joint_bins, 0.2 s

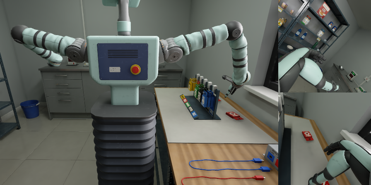R joints 32 115 -108 92 73 31 60, 205 -682 159, 29 23 -93, 69 -72 4, 75, tips 13 -5 104, 18 83 105, 3 83 105. L joints 28 108 -59 112 144 70 22, 458 596 392, 100 0 -1, 0 -100 -1, 65, tips 13 0 104, 18 -78 105, 3 -78 105. Torso joints 392. Base. Camera -848 -76 538, 94 0 -33, 0 -100 0

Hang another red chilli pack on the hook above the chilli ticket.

121 106 119 113 181 134 104 239 128 128 128 128 128 128 128 128 128 128 128 128 128 128 128 128 207 128 128 128 128 128 128 128 128 128 128 128 128 128
